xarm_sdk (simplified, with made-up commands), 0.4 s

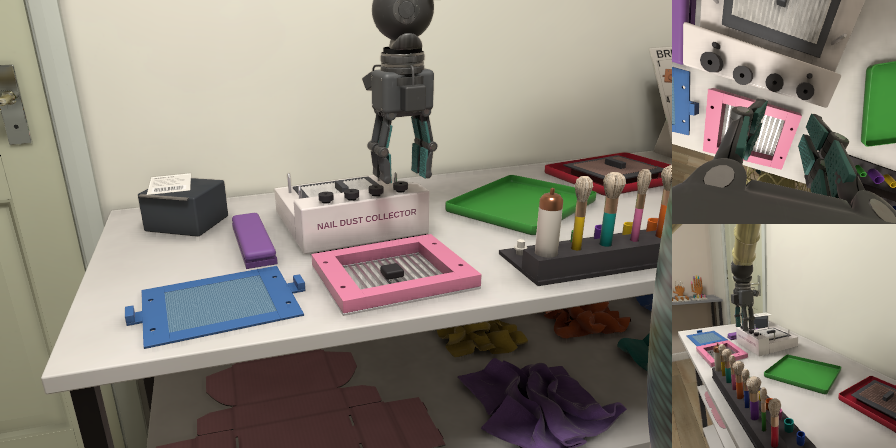R 645 -3 139, 1 0 -100, -22 -98 0, 54. Base. Camera -53 512 387, 81 -46 -37, -50 -86 -4
arm.set_servo_cartesian([644.5, -3.0, 139.2, -179.8, -0.3, -12.8])
arm.set_gripper_position(407)
base.move(0.0, 0.0, 0.0)

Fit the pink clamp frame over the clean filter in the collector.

arm.set_servo_cartesian([560.2, -8.8, 111.3, -180.0, 0.1, -12.8])
